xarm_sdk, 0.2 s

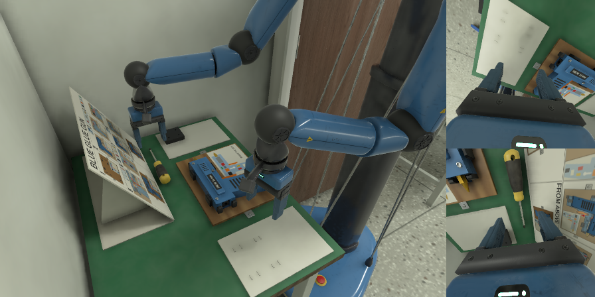R 608 -240 879, 0 0 -100, 99 10 0, 70. L 411 161 913, 0 0 -100, 37 -93 0, 70. Base. Camera 661 542 1432, -28 -73 -62, -93 37 -1
right.set_servo_cartesian([608.0, -240.4, 879.0, 179.9, 0.0, 95.9])
right.set_gripper_position(633)
left.set_servo_cartesian([410.9, 161.2, 912.6, 179.8, -0.1, 21.7])
left.set_gripper_position(632)
base.move(0.0, 0.0, 0.0)

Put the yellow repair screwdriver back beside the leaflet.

finish()
